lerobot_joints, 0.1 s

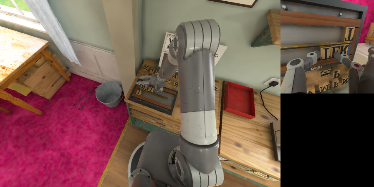R joints -29 45 -7 111 47 30 -121, 522 275 54, 1 30 -95, 5 95 30, 42, tips 0 -34 176, 30 123 158, 0 32 178, -30 124 158. Torso joints 886. Base. Camera 2 180 878, 46 17 -87, 35 -94 0
{"j1.pos": -28.9, "j2.pos": 44.7, "j3.pos": -7.4, "j4.pos": 111.4, "j5.pos": 46.8, "j6.pos": 30.1, "j7.pos": -120.7, "grip.pos": 28, "thumb_x.pos": 0.0, "thumb_y.pos": -33.6, "thumb_z.pos": 176.2, "index_x.pos": 30.3, "index_y.pos": 123.3, "index_z.pos": 157.7, "middle_x.pos": 0.0, "middle_y.pos": 31.7, "middle_z.pos": 178.4, "ring_x.pos": -30.3, "ring_y.pos": 124.0, "ring_z.pos": 157.6, "t1.pos": 886.1, "forward.pos": 0.0, "left.pos": 0.0, "turn_left.pos": 0.0}

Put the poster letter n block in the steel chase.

{"j1.pos": -29.0, "j2.pos": 44.6, "j3.pos": -7.4, "j4.pos": 111.4, "j5.pos": 46.9, "j6.pos": 30.1, "j7.pos": -120.6, "grip.pos": 27, "thumb_x.pos": 0.0, "thumb_y.pos": -34.0, "thumb_z.pos": 176.1, "index_x.pos": 30.3, "index_y.pos": 123.5, "index_z.pos": 157.6, "middle_x.pos": 0.0, "middle_y.pos": 31.8, "middle_z.pos": 178.5, "ring_x.pos": -30.3, "ring_y.pos": 123.8, "ring_z.pos": 157.9, "t1.pos": 885.4, "forward.pos": 0.0, "left.pos": 0.0, "turn_left.pos": 0.0}
